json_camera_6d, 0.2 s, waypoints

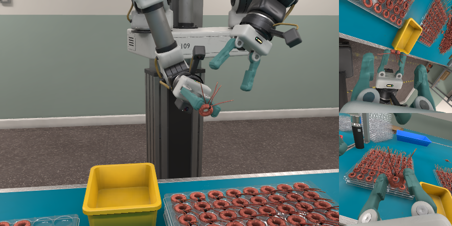R 72 -14 669, 29 42 -86, -84 -33 -44, 28. L 121 -75 653, -49 87 -3, -77 -45 -45, 72. Camera 358, 0 -96 -29
{"right": {"position": [0.072, -0.014, 0.669], "rotation": [0.466, -0.845, -0.263, -0.838, -0.325, -0.439], "gripper": 0.028}, "left": {"position": [0.121, -0.075, 0.653], "rotation": [0.406, 0.197, -0.893, -0.773, -0.446, -0.450], "gripper": 0.072}}

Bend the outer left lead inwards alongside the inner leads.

{"right": {"position": [0.072, -0.014, 0.669], "rotation": [0.464, -0.846, -0.265, -0.840, -0.324, -0.436], "gripper": 0.018}, "left": {"position": [0.114, -0.060, 0.656], "rotation": [0.406, 0.197, -0.892, -0.773, -0.446, -0.450], "gripper": 0.072}}
